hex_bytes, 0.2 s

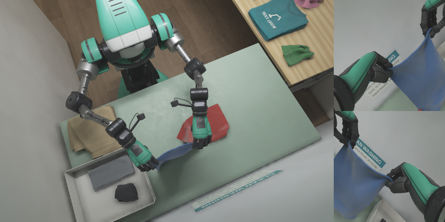R -75 867 31, 33 87 -36, 60 -49 -64, 0, tips 19 46 122, 24 59 127, 4 51 124, -12 48 122, -27 51 109. L 108 868 108, 2 87 -49, -5 49 87, 0, tips 17 -47 121, 25 -56 126, 4 -53 125, -13 -48 121, -28 -50 109. Base. Camera 1206, -2 96 29, 100 2 0

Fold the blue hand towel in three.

82276684F8407FB800FFF80080080080080080080080080080080080080080080082788D8467D37FE7FFFFF800800800800800800800800800800800800800800800800800800
